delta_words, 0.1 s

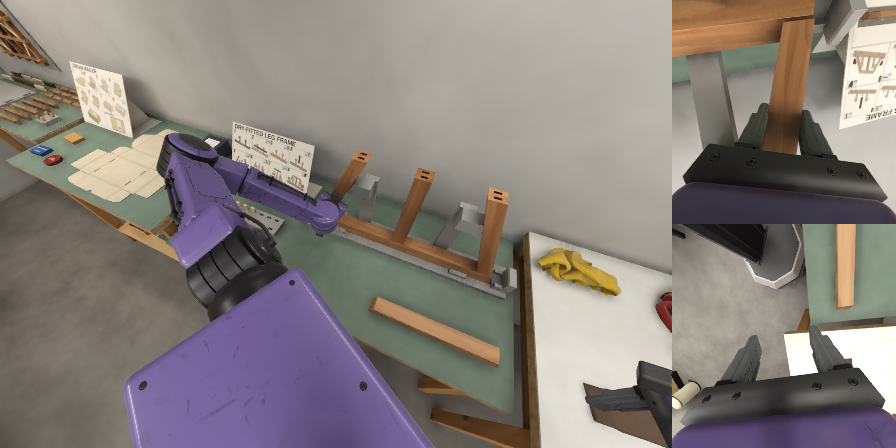R 418 461 -57, -23 97 -12, 38 20 90, 68. L -2 606 558, 15 52 84, -85 -37 38, 44. Base. Head 52 54. Camera 807, 0 81 59, 100 0 0

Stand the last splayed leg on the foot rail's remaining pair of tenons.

R right 0 L down 6 tipaway 0 close 10 B500500500
